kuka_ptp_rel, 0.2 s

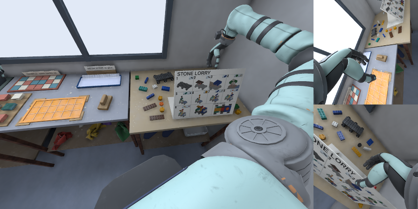R joints 57 98 -50 77 131 -104 50, 416 -557 283, -47 18 -87, 81 -31 -50, 45, tips 13 11 105, 18 68 106, 4 68 105. L joints 68 59 -18 79 133 -120 13, 539 282 387, 0 0 -100, -50 87 0, 41, tips 13 -12 105, 20 -66 106, 6 -66 106. Torso joints 283. Base. Head -28 49. Camera 105 -37 603, 52 -30 -80, -46 -89 4

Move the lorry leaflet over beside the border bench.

R: PTP_REL {A1 -0.75, A2 0.33, A3 -0.03, A4 0.67, A5 -0.22, A6 1.05, A7 -0.27}
R: GRIP(45.1)
